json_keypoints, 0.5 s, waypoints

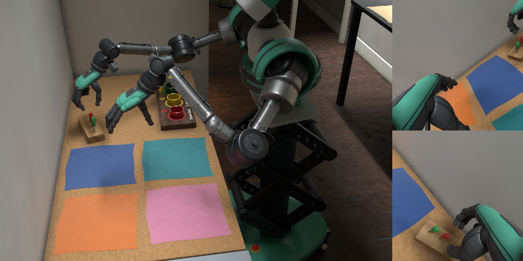R 692 -58 926, 0 -1 -100, 96 30 -1, 40, tips 15 19 125, 24 74 125, 6 74 125, -10 40 66, -21 39 59. L 540 255 1026, 0 0 -100, -100 0 0, 96, tips 15 12 123, 21 -106 124, 4 -106 125, -12 -107 122, -28 -104 102. Base. Camera 500 1403 1763, -11 -82 -56, -99 15 -1
{"right": {"points": [692.1, -57.0, 1046.4, 663.3, -67.2, 926.6, 720.4, -49.5, 926.3], "thumb": [14.8, 19.2, 124.6], "index": [23.6, 73.8, 125.3], "middle": [6.0, 74.0, 124.9], "ring": [-9.9, 40.2, 66.2], "little": [-21.1, 38.7, 59.3]}, "left": {"points": [540.0, 254.8, 1146.4, 482.0, 254.8, 1026.4, 598.0, 254.7, 1026.3], "thumb": [15.1, 12.0, 123.1], "index": [21.1, -105.7, 124.2], "middle": [4.0, -106.2, 125.3], "ring": [-12.5, -106.9, 121.5], "little": [-28.1, -104.5, 102.2]}, "base": [0.0, 0.0, 0.000]}

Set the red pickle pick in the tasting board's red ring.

{"right": {"points": [694.4, -55.3, 1003.0, 666.5, -64.7, 882.9, 723.2, -47.0, 883.1], "index": [24.1, 73.6, 125.3], "ring": [-10.0, 40.3, 65.4], "little": [-20.9, 38.8, 59.0]}, "left": {"points": [539.3, 253.8, 1146.8, 481.2, 253.8, 1026.9, 597.2, 253.8, 1026.8]}, "base": [-0.1, -0.1, 0.000]}
